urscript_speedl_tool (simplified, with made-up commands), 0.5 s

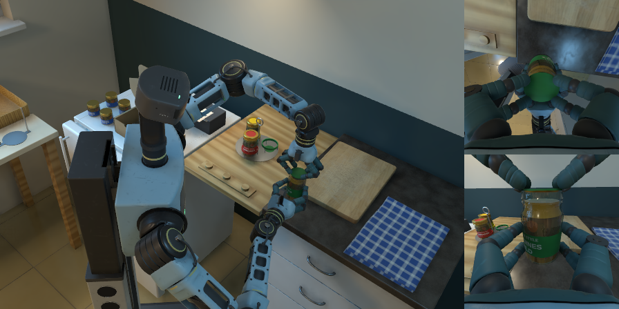R 253 996 1027, 51 0 86, 86 0 -51, 49, tips 19 -32 130, 19 34 131, -19 33 131, -19 -32 131. L 256 937 1032, 0 100 0, 86 0 -52, 28, tips 19 22 109, 19 -22 109, -19 -22 109, -19 22 109. Base. Camera 1158, 3 64 77, 100 -5 0

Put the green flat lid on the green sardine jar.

right: speedl(in_tool([0.000, 0.000, 0.000, 0.00, 0.00, 0.00]), a=5)
right: rq_move(177)
right: set_thumb([0.000, 0.000, 0.000])
right: set_index([0.000, 0.000, 0.000])
right: set_middle([0.000, 0.000, 0.000])
right: set_ring([0.000, 0.000, 0.000])
left: speedl(in_tool([0.000, 0.000, 0.000, 0.00, 0.00, 0.00]), a=5)
left: rq_move(115)
left: set_thumb([0.000, 0.053, 0.044])
left: set_index([0.000, -0.059, 0.050])
left: set_middle([0.000, -0.060, 0.050])
left: set_ring([0.000, 0.059, 0.049])
set_base([0.000, 0.000, 0.000])
